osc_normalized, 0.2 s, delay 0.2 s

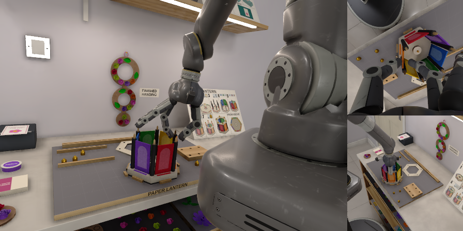R 403 -130 155, 10 8 -99, 77 63 13, 14, tips 0 -20 176, 30 123 158, 0 18 178, -30 122 159. Base. Camera 38 386 351, 58 -78 -21, -78 -61 10

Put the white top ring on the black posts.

[0.000, 0.000, 0.000, 0.000, 0.000, 0.000, 0.80, 0.000, 0.000, 0.000, 0.000, 0.000, 0.000, 0.000, 0.000, 0.000, 0.000, 0.000, 0.000, 0.000, 0.000, 0.000]
